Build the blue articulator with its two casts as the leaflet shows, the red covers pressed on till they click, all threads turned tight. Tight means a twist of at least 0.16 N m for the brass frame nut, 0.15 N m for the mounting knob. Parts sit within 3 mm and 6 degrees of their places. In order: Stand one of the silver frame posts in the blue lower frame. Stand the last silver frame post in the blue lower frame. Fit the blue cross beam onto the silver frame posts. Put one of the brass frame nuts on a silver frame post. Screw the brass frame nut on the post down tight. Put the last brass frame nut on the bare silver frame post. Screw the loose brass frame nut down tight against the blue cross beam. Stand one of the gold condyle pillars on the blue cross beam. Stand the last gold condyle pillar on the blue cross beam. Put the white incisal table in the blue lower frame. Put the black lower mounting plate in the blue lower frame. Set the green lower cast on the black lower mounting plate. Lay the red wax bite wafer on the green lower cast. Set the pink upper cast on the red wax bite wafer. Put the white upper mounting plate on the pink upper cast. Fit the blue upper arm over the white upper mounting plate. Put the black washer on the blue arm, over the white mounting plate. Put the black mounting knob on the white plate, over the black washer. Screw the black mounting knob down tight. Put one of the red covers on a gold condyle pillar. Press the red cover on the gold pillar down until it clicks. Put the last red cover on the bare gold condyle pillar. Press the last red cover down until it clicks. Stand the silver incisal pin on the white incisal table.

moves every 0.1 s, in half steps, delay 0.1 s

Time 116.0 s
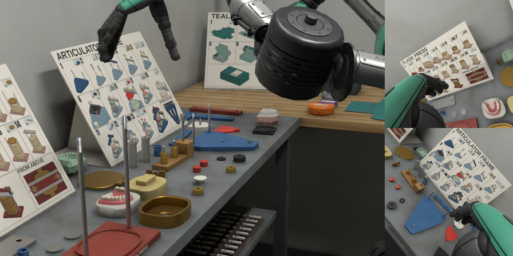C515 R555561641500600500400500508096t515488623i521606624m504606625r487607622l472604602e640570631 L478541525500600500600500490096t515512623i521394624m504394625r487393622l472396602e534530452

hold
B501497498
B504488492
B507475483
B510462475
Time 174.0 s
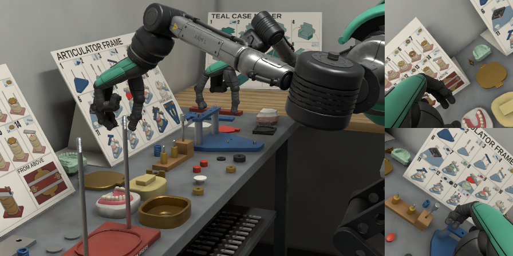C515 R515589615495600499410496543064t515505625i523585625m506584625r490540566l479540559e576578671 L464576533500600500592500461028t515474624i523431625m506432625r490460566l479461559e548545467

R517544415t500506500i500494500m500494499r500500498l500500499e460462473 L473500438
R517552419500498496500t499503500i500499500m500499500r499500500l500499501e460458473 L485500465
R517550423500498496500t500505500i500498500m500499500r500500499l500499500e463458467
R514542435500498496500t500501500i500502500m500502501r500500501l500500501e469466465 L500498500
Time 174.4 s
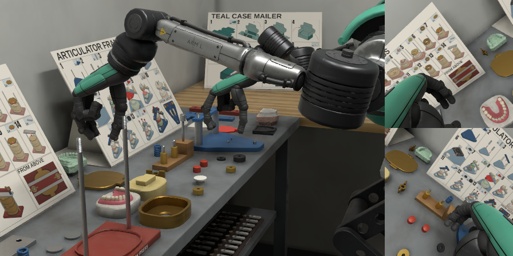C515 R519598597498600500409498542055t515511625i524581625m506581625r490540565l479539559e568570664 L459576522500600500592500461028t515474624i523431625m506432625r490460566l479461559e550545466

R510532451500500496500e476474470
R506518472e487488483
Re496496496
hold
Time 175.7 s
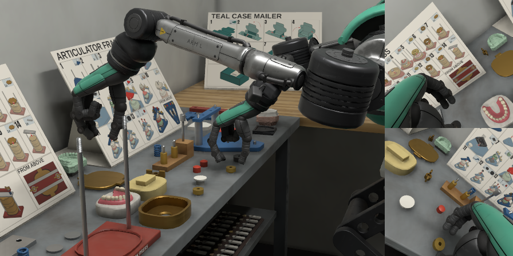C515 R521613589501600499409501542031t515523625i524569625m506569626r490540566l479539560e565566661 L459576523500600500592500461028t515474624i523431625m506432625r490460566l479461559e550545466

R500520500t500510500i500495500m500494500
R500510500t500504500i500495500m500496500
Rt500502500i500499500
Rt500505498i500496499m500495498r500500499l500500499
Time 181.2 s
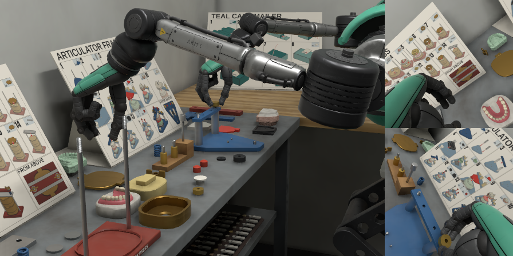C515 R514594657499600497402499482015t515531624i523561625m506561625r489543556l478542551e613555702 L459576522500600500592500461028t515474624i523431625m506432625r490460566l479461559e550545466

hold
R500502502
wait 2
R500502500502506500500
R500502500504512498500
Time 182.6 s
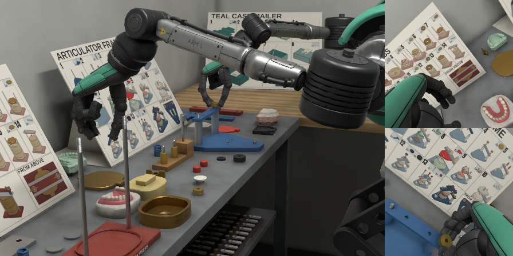C515 R514594657500600499417500555014t514531624i524560625m506560625r489543556l478542551e600555698 L459576522500600500592500461028t515474624i523431625m506432625r490460566l479461559e550545466

R500502500500612500500e406502450
R500502500500612500500e410478448
R500502500500610498500t502512497i499495498e418434449
R500502500500608498500e424400443
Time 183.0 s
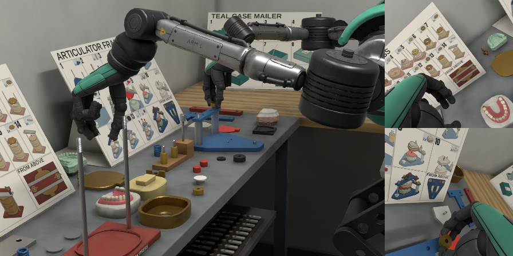C515 R514594657499600499472500596014t514530624i524560625m505560625r489543556l478542551e587554691 L459576523500600500592500461028t515474624i523431625m506432625r490460566l479461559e550545466

R500500502500610498500t503512497i499495498e437398438
R500500502500606498500i499494498m500495498e447424437
R500500502500584500500t503513497e464450451
R500500502498558500500e480474470
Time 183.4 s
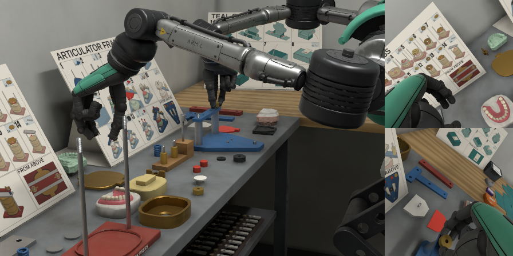C515 R514594657500600501550499587014t513531624i524559625m505560625r489543556l478542551e572534677 L459576522500600500592500461028t515474624i523431625m506432625r490460566l479461559e550545466

R500500502498530500500
Rt504512497
Rt505511497i499496499m501495499
Rt505510498m501496499
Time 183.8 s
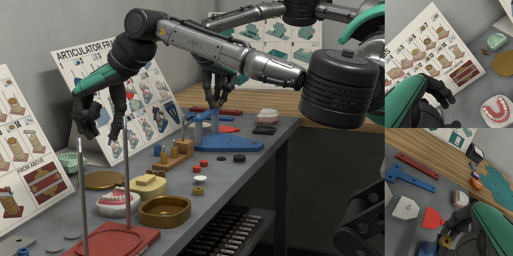C515 R514594657500600501561500579014t513530624i524559625m506560625r489543556l478542551e571533675 L459576522500600500592500461028t515474624i523431625m506432625r490460566l479461559e550545466

Rt503508498i499497499m500497499
Rt501503499i500499499m499499499e500492498
R498500500498498500500t499500500i500500499m499500500
Rt499499500i500501500m500501500e499484494
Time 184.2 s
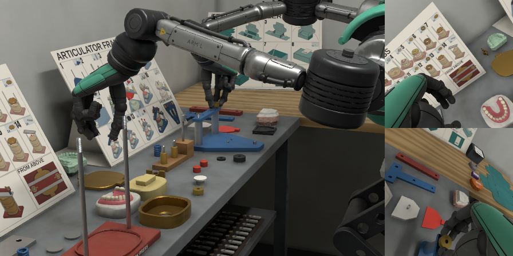C515 R514594657500600500561500580016t514529624i524560624m505560625r489543556l478542551e571532675 L459576522500600500592500461028t515474624i523431625m506432625r490460566l479461559e550545466

R500500500500496500500t500498500i500502500m500502500
R500500500500492500500t500498500i500503501m500503500e500484496
R500500500500482500500t501495500i500506501m500507500r500499501l500499501e508478501
R500500500500448500500t501497500i500506501r500499502l500500503
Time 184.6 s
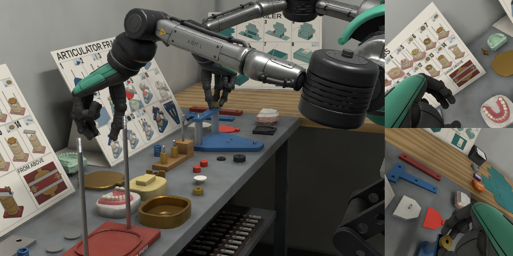C515 R514595657500600500555500583022t513526624i524563625m505564625r489543556l478542551e572528674 L459576523500600500592500461028t515474624i523431625m506432625r490460566l479461559e550545466

R500498500500412500500i500505500m501505500r500498506l500499504
R502500500500392498500t501500500r500499504l501498506e548474546
R502498500500390500500r501497504
R502500500500390500500r501498503l501500502e570484554
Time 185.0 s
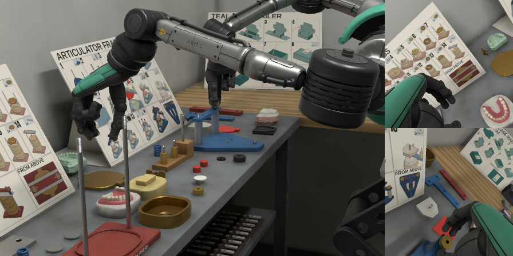C515 R514595657500600500489500599029t514525624i524568625m506569625r490540561l478540557e581524682 L459576523500600500592500461028t515474624i523431625m506432625r490460566l479461559e550545466

R502498500500390500500r500499503l501500502
R502500500500390500500r500500502
R502498500500390500500e590512554
R502500500500390500500r500501501
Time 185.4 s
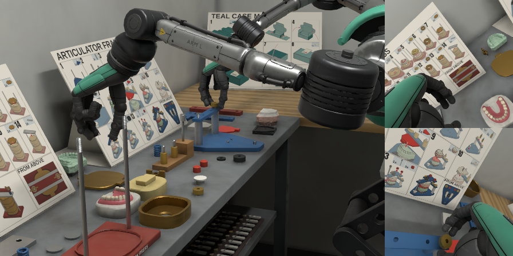C515 R514595657501600500421501561029t515525624i524568625m506569625r490539564l479540559e598524694 L459576523500600500592500461028t515474624i523431625m506432625r490460566l479461559e550545466

R500498500500392500500r500501501
R500502502500400500500r500501501e558524525
R498500504500410500500
R498498502498416500500
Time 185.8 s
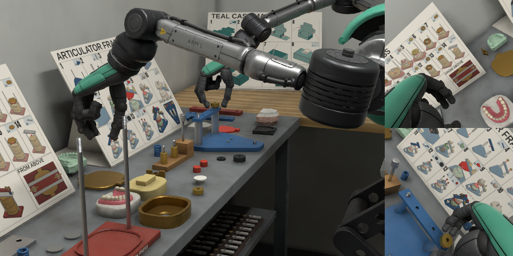C515 R514595656500600501400501493029t515525624i524568625m506569625r490540565l479540559e610528700 L459576523500600500592500461028t515474624i523431625m506432625r490460566l479461559e550545466

R500498502498418500500
R498500502498418500500e497546508
R498500502498414498500e478564504
R500500502498406498500
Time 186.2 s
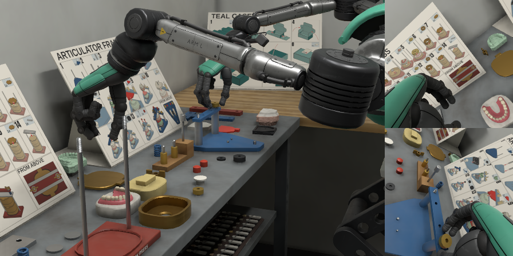C515 R514594657500600501422501438029t515525624i524568625m506569625r490540566l479540559e609537701 L459576522500600500592500461028t515474624i523431625m506432625r490460566l479461559e550545466

R500500502498398498500
R498498500498394498500
R500500498498390498500
R500500498500388498500e404508450
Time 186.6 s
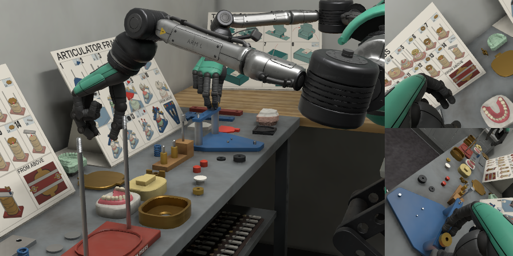C515 R514594657499600500485500401029t515525624i524568625m506569625r490540566l479540559e596543697 L459576523500600500592500461028t515474624i523431625m506432625r490460566l479461559e550545466

R500500498500404496500
R498496498500432496500
R500498500500460498500
hold
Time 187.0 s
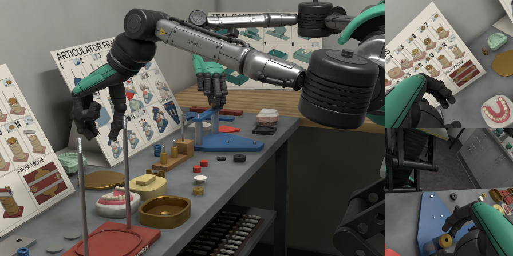C515 R514594657499600499537500407029t515525624i524568625m506569625r490540566l479540559e583544688 L459576522500600500592500461028t515474624i523431625m506432625r490460566l479461559e550545466

hold
hold
hold
Rt500505500i500496500m500495500
R502500498
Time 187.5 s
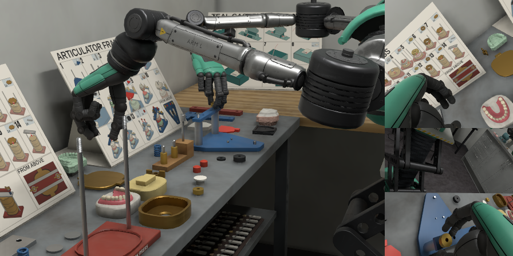C515 R514594657500600500538500408027t515525624i524568625m506568625r490540566l479540559e582544688 L459576523500600500592500461028t515474624i523431625m506432625r490460566l479461559e550545466

R502500498500502500500t500505500i500496500m500495500
Rt500504500i500495500m500495500
R500500500500504500500t501503499i500499499m500499499
R500500500500510500500t501512496i499495498m500495497r500500498l500500499
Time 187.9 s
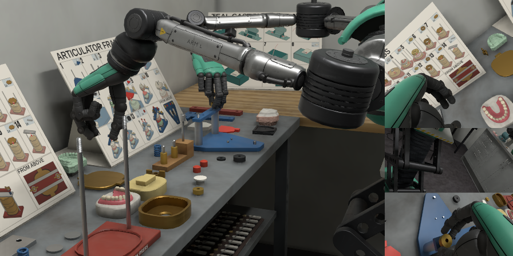C515 R514594657500600500537500407018t515530625i524562625m506563625r490540566l479540559e583544688 L459576523500600500592500461028t515474624i523431625m506432625r490460566l479461559e550545466

R500500500500522500500t502519493i498493497m499492496r500500497l500500497
R502498500500540500500t502522492i498491497m499490496e530494523
R502498500500568500500r500500497
R502498500500592502500t502516495i499493498m500493497r500500497l501501498
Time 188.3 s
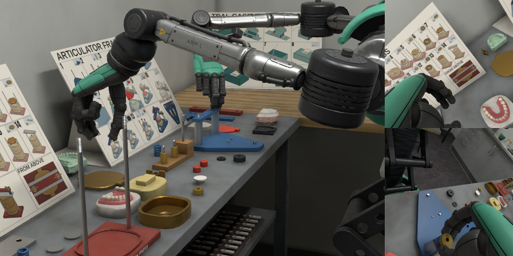C515 R514594657500600500516500401014t515533623i523562624m505562624r490540563l479540557e586544691 L459576523500600500592500461028t515474624i523431625m506432625r490460566l479461559e550545466

R502500500500604502500t502517494i499492498l501501498e588488546
R500498500500606502500t503519493i499491497m500492497r500500497l501501498
R500500498500602502500t503521492m500491496l500500498
R500498498500598504500t504522492i498489497m500489496r500501497l500500498e561474517
